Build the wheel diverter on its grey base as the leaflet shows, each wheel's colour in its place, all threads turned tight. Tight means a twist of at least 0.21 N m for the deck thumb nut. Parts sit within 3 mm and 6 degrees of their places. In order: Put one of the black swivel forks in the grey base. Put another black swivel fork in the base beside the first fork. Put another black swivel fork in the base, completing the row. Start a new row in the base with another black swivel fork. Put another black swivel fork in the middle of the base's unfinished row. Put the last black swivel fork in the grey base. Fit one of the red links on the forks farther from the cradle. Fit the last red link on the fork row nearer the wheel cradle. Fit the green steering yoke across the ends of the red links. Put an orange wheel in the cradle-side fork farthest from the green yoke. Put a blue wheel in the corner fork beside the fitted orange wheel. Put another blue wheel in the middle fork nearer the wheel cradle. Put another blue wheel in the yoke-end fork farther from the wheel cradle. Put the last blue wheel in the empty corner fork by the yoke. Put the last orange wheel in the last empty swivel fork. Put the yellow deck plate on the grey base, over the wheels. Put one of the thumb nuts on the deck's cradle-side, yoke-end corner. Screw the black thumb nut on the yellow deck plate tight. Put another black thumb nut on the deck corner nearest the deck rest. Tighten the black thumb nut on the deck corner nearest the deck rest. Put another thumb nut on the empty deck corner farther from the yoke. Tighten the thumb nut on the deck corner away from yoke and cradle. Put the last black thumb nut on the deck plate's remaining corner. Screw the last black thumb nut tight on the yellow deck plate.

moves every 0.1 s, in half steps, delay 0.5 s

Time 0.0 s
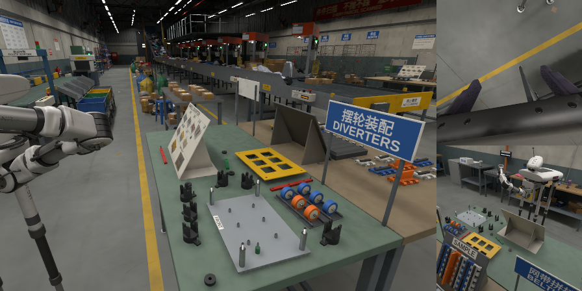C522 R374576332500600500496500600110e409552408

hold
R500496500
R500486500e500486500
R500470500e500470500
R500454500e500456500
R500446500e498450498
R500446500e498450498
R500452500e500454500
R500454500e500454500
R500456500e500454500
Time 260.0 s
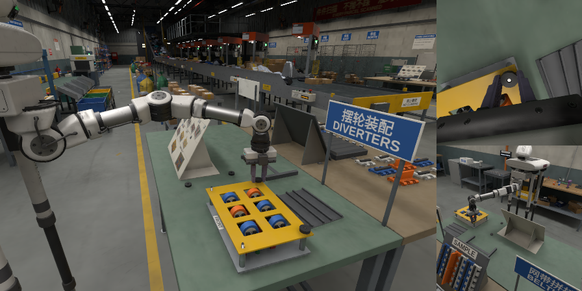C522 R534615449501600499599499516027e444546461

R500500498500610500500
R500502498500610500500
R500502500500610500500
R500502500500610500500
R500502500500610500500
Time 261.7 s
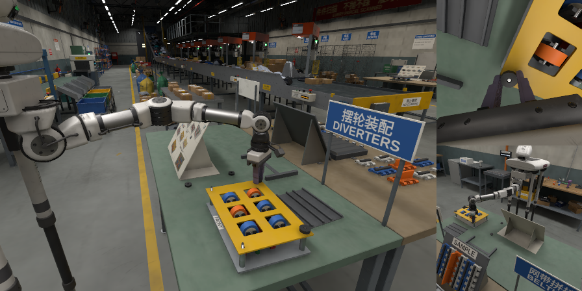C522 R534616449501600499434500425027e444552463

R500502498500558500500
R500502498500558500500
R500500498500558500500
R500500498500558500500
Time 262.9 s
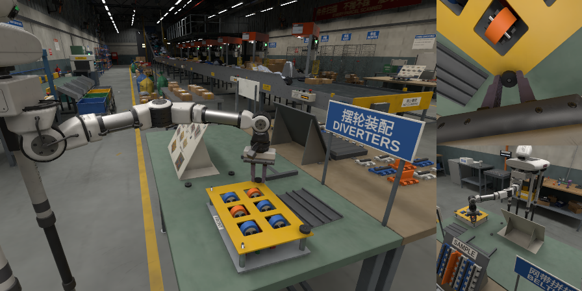C522 R534616449501600499407502536027e444553463

R500500498500558500500
R500500498500556500500
R500500498500558500500
R500500498502558500500
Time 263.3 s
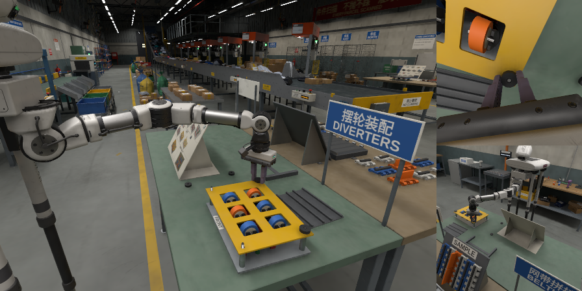C522 R534616449501600499429502570027e444554463

R500500498502556500500
R500500498502536500500
R500500500500500500500
hold
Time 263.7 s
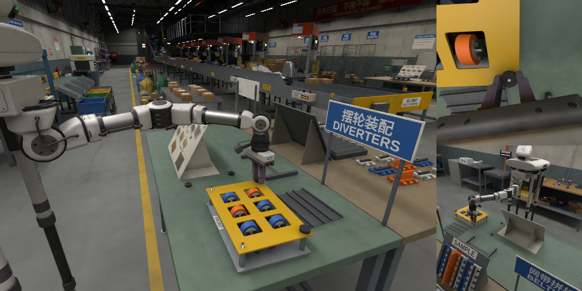C522 R534616449501600499461502592027e444554463

hold
hold
hold
R500500500500502500500
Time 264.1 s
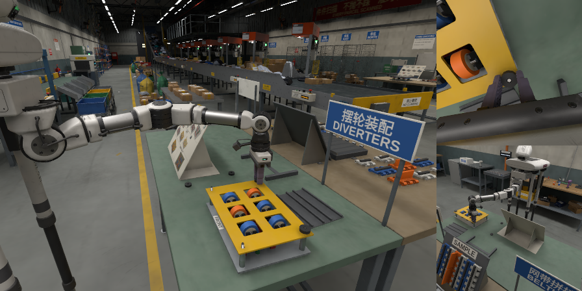C522 R534616449501600499483501599027e444555463

R500500500500524500500
R500500500500548500500
R500500500500542500500
R500500500500522500500
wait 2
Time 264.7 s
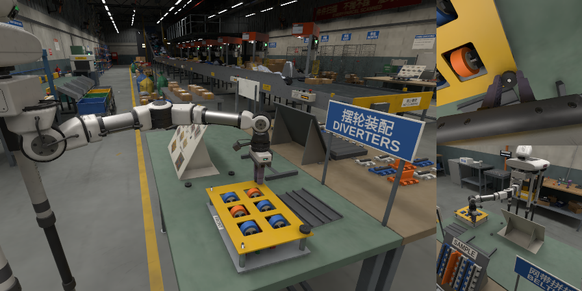C522 R534616449501600499481501598027e444555463

R500500500500504500511
hold
hold
hold
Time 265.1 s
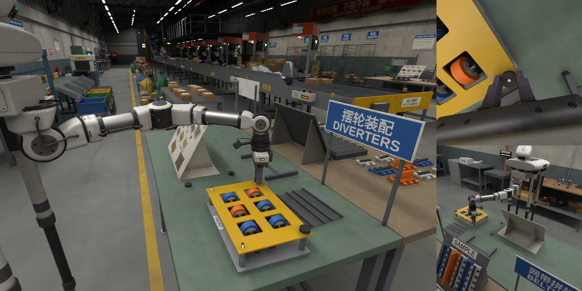C522 R534616449501600499502501600027e444555463

R500496500500500500500
R499478506500494498500
R493460515500484496500
R484454540501460492500
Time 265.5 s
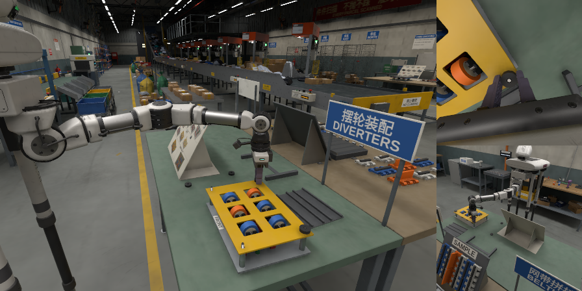C522 R534616449501600499503501600038e444555463

R474464565503436488503
R469478579504420484500
R468492581507418485504
R466498582509418487500
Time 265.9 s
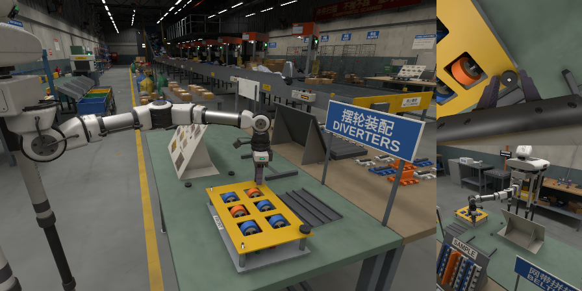C522 R534613450502600499501501600038e443553465

R466498582511418487506
R464498582513418489500
R464498582513418491500
R462498582515418493500
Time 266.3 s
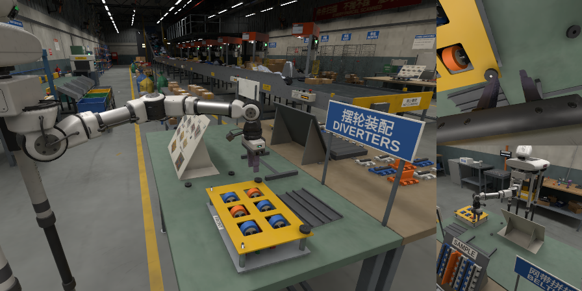C522 R528607465511599505451501587038e432548476

R460502582516420494500
R463522574516426498500
R468546563512436501503
R480562538508460501500
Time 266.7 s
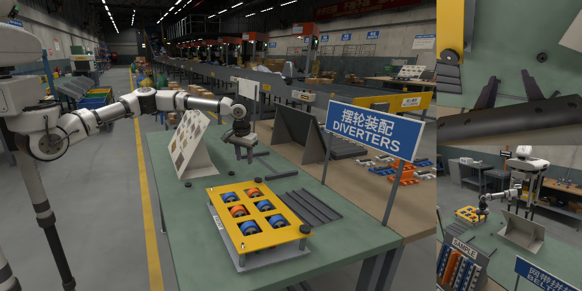C522 R521606479512598518415500553044e425544482

R490564517504482500500
R498550502
R500536500
hold
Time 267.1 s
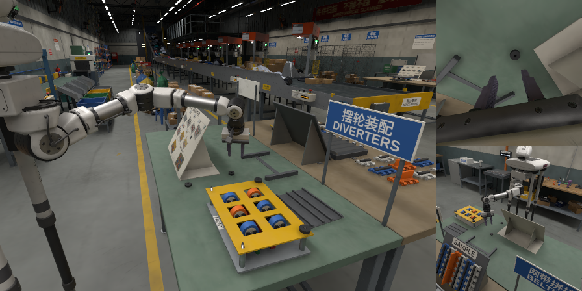C522 R514609495500595532400500502044e425544483

R500508500
hold
hold
R498516498
